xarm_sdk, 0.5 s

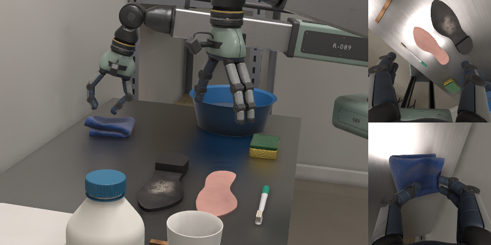R 686 -571 69, 23 -14 -96, 84 -47 28, 34, tips 0 -26 145, 12 25 146, -12 26 146. L 659 -104 190, 0 0 -100, 0 -100 0, 126, tips 0 75 145, 12 -74 147, -12 -74 147. Camera 1251 701 462, -51 -81 -30, -85 52 4
right.set_servo_cartesian([686.2, -571.3, 69.4, 164.0, 0.6, 60.5])
right.set_gripper_position(230)
right.move_thumb(0.0, -26.0, 145.5)
right.move_index(11.5, 25.2, 146.2)
right.move_middle(-11.5, 25.5, 146.3)
left.set_servo_cartesian([659.1, -104.0, 189.8, -180.0, 0.0, -0.1])
left.set_gripper_position(850)
left.move_thumb(0.0, 75.2, 145.4)
left.move_index(11.5, -74.1, 146.5)
left.move_middle(-11.5, -74.1, 146.5)

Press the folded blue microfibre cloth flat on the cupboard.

right.set_servo_cartesian([680.2, -556.5, 120.4, 165.2, 0.6, 60.6])
right.set_gripper_position(232)
right.move_thumb(0.0, -25.8, 145.5)
right.move_index(11.5, 25.7, 146.5)
right.move_middle(-11.5, 25.8, 146.6)
left.set_servo_cartesian([659.2, -104.1, 189.7, -180.0, 0.0, -0.1])
